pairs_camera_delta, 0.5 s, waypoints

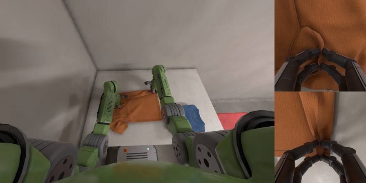R 147 -5 892, 0 53 85, -11 -84 53, 0, tips 18 -9 145, 18 7 144, -18 8 144, -18 -8 144. L -157 110 816, 0 53 85, 12 84 -53, 0, tips 19 8 145, 18 -6 144, -18 -8 145, -18 7 145. Base. Head -3 58. Camera 779, 0 -53 -85

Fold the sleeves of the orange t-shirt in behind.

R: position x=+0 y=+0 z=+0 grip=-1 thumb thumb_x=+0 thumb_y=+20 thumb_z=-11 index index_x=+0 index_y=-26 index_z=-16 middle middle_x=+0 middle_y=-27 middle_z=-17 ring ring_x=+0 ring_y=+27 ring_z=-16 | L: position x=+0 y=+5 z=-2 grip=+6 thumb thumb_x=+0 thumb_y=+6 thumb_z=+2 index index_x=+0 index_y=-8 index_z=+2 middle middle_x=+0 middle_y=-6 middle_z=+1 ring ring_x=+0 ring_y=+7 ring_z=+2 | base forward=+0 left=+0 turn_left=+0.0
